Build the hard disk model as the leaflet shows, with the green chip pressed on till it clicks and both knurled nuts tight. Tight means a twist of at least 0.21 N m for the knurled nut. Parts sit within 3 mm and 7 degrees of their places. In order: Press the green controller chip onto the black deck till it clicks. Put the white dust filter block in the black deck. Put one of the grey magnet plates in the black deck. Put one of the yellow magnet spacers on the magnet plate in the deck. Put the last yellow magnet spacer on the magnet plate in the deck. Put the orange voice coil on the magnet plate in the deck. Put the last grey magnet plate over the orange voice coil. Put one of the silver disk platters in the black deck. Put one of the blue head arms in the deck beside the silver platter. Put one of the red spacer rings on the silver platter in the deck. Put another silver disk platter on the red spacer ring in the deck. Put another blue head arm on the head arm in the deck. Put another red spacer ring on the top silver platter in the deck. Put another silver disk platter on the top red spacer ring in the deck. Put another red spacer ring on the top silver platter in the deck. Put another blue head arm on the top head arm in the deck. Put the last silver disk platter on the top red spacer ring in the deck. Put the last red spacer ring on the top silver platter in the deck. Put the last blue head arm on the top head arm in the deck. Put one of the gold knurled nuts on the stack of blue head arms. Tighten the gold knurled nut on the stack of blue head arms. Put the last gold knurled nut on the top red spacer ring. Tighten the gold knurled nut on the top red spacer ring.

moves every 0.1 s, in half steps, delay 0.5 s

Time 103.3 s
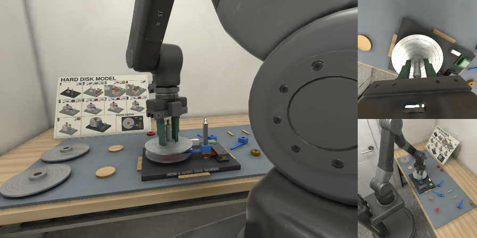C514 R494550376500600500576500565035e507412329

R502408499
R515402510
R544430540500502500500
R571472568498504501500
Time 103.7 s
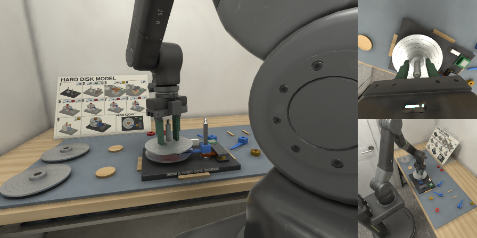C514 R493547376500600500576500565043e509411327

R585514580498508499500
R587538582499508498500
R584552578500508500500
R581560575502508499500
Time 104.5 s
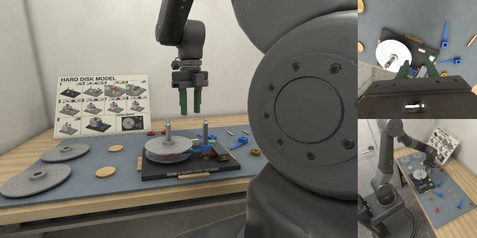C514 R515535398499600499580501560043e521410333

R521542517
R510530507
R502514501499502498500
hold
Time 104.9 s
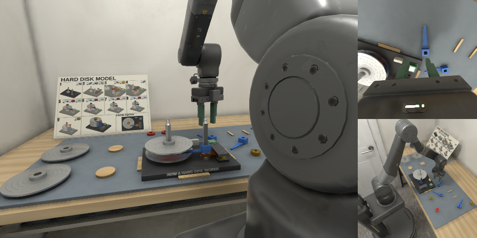C514 R529548411499600499583501556043e525420350

hold
hold
hold
hold
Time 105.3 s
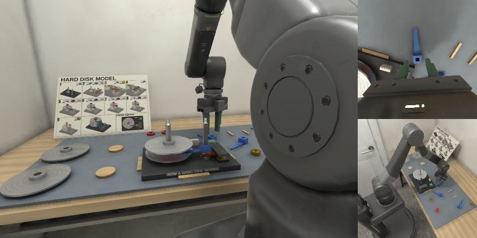C514 R532555414500600499583501556043e525424356

R499498498
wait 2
R499514498502500501494
R499528496
R501530498
R501522498
R499510498
hold
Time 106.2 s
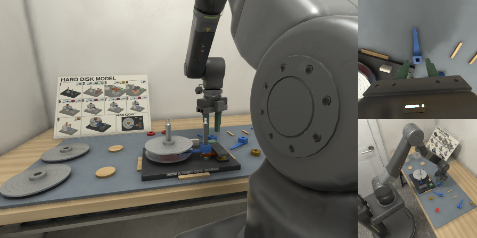C514 R532555414500600499583500555043e525425357

hold
hold
R501500498502500499479
hold
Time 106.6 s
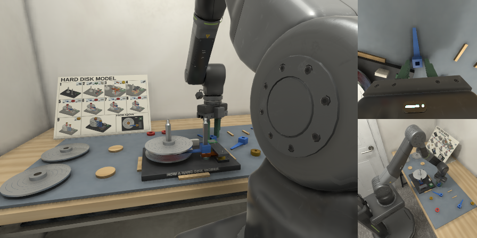C514 R532561414500600500583500555037e525427360

R499498498
hold
hold
hold
R499486498
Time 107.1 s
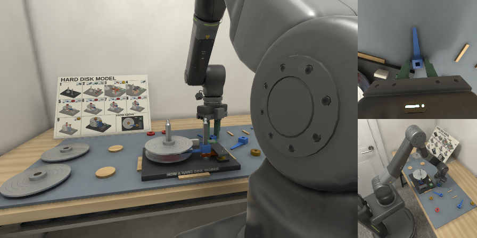C514 R532562414500600501583500555037e525427360

R499462496
R497434488500486500500
R492412473498464501500
R487406454500444500500
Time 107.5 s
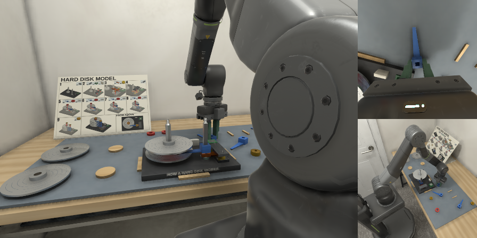C514 R532561414500600501583500555025e525427360

R480412437500430500500
R477424423500422500500
R474434416500420500500
R473444412499422498500
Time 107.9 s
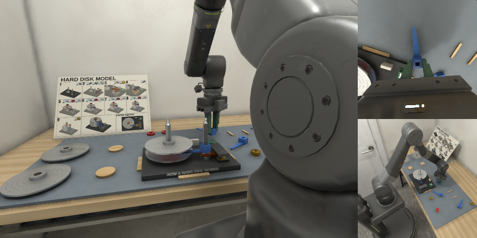C514 R531549411500600500576500565025e526420350

R473456412498426499500
R474468416498440501500
R479480425501460502500
R483492438500478500500
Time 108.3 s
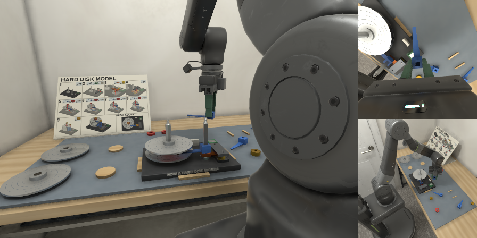C514 R527532396499600501529499596025e527408329

R488504458
R492508477
hold
R499502498
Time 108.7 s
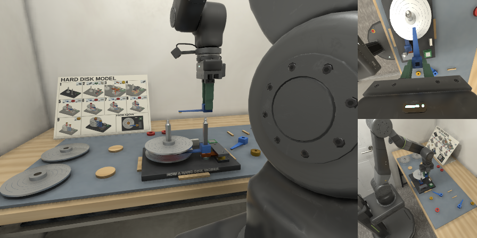C514 R521525378500600501485499599025e529402311

hold
hold
hold
hold
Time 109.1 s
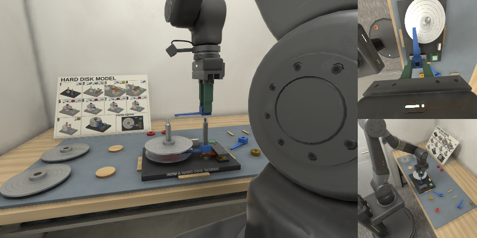C514 R520525372500600501482499598025e529401307

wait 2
R502500501
R505502503498500501500
R504514501
R502528499
R500530500
R500526500
R499534498
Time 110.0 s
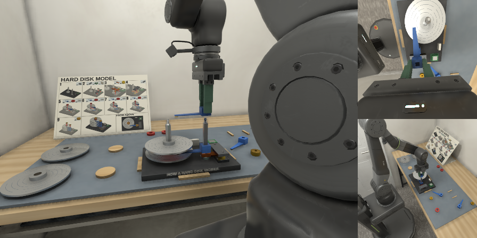C514 R520526372500600500482500598025e529401308

R501548498
R500564500
R500558500
R500546500
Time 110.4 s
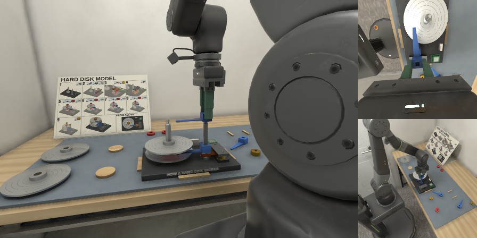C514 R520531373500600499482500598025e527402313

R500530500
R500512500
hold
R502500499
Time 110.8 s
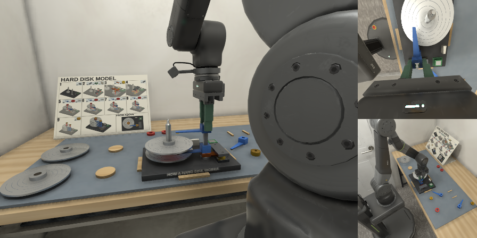C514 R520542372500600500482500598025e523406323

hold
R500500500500500500522
hold
hold
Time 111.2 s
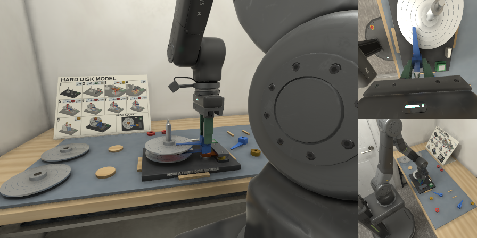C514 R520547372500600499482500598025e521408327

hold
R501494498
R501474498
R501448498
R499420498
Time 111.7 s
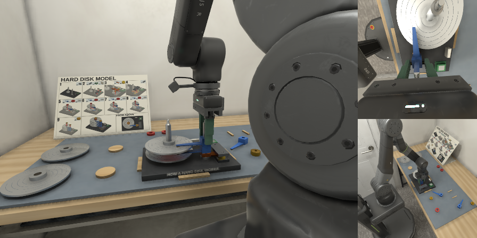C514 R520547372500600499482500598047e521408328

R497404505
R482424538500506500500
R465460574500512500500
R453500598500524500500
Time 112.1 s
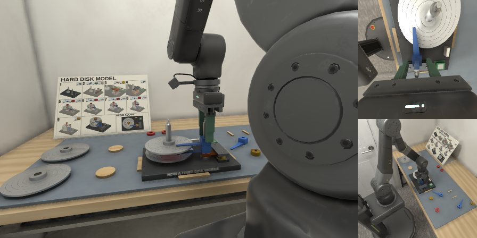C514 R520542372500600500482500598047e523406322

R450524605500536500500
R450536603500540500500
R449542601502540499500
R451546601502542499500
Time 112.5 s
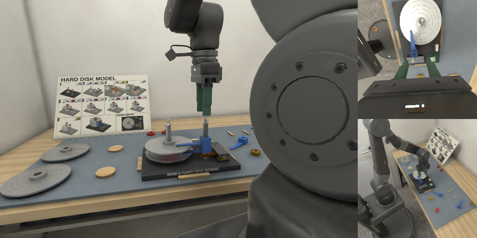C514 R516526380500600500486500599047e526403315

R451550599502542499500
R453552598502542501500
R454554596502540501500
R457554591500534500500
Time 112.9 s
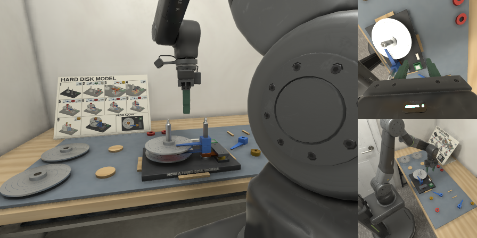C514 R505533403500600500514500599047e517412335

R460552582500528500500
R467548567502520501500
R475540553502510501500
R483532536
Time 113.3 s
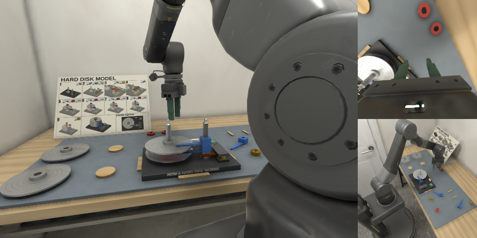C514 R494544424500600500544500590047e508427354

R489526522
R494514510
hold
hold
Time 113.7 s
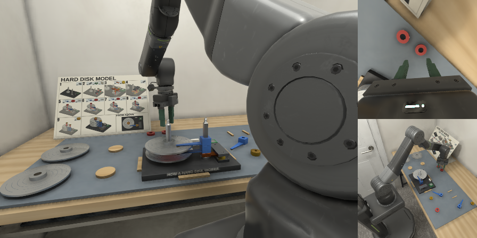C514 R487555439501600500557500582047e502441366

hold
hold
R503510497500502500500
R503522497
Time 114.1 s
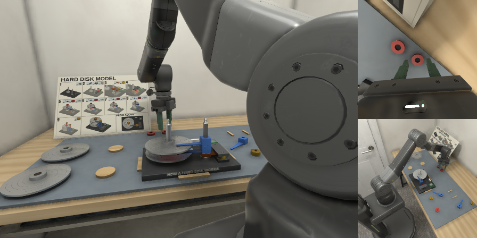C514 R485558443500600500557500582047e501445369

R503524497
R502518499
hold
hold
hold
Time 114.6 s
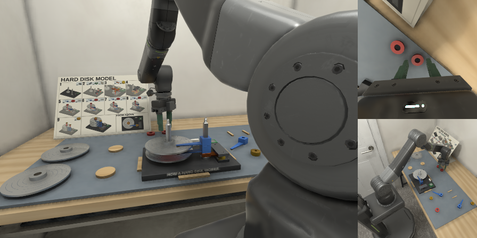C514 R485561442500600500557500582047e500447369

hold
hold
hold
R499500498500500500479
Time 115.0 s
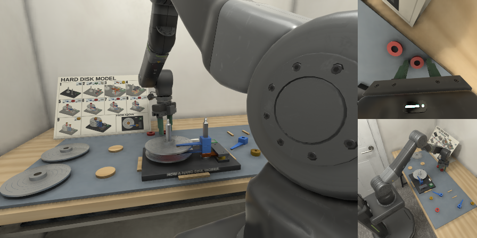C514 R486563442500600500557500582047e500448370

hold
R501498498
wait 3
R500488494
R501468483
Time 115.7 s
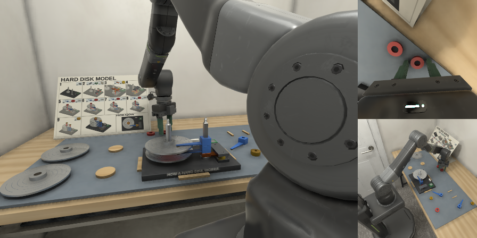C514 R485563442500600500557500582042e500448370

R504448462500498500490
R508436433500494500500
R511430412500488500500
R512432401500486500500
R511436397500486500500
